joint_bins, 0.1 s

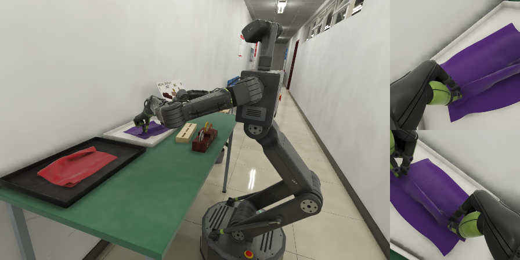R joints 65 18 -73 81 39 -61 54, 597 6 818, 2 16 -99, 97 22 6, 0, tips 16 38 124, 16 52 126, 6 45 63, -10 43 56, -22 42 51. L joints 66 41 -75 86 49 -54 51, 612 175 817, 3 -15 -99, -100 6 -4, 0, tips 15 -39 126, 16 -53 126, 6 -45 63, -10 -43 56, -22 -42 51. Torso joints 358. Base. Camera -123 1083 1235, 39 -86 -33, -90 -43 6

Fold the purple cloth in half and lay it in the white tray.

128 128 126 132 127 126 132 1 128 128 128 128 128 128 128 128 128 128 128 128 128 128 128 127 131 128 131 128 128 129 0 128 128 128 128 128 128 128 128 128 128 128 128 128 128 128 128 128 128 128
